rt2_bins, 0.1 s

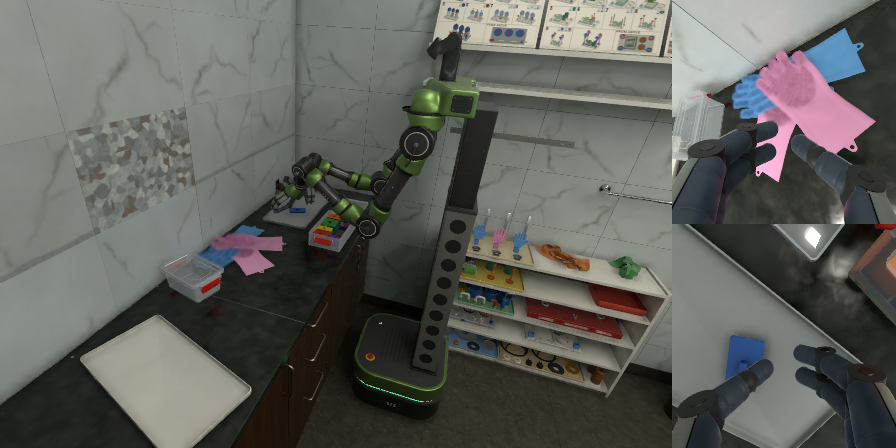R 629 -136 93, -3 2 -100, -69 73 4, 19, tips 0 -18 145, 12 17 147, -12 17 147. L 628 224 195, 61 28 -74, -26 -81 -52, 12, tips 0 15 145, 12 -14 147, -12 -14 146. Base. Camera -10 1477 866, 25 -85 -46, -95 -31 6

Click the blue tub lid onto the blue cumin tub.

0 138 125 120 128 128 116 217 128 128 128 128 128 128 128 128 128 128 128 128 128 128 128 231 128 128 128 128 128 128 128 128 128 128 128 128
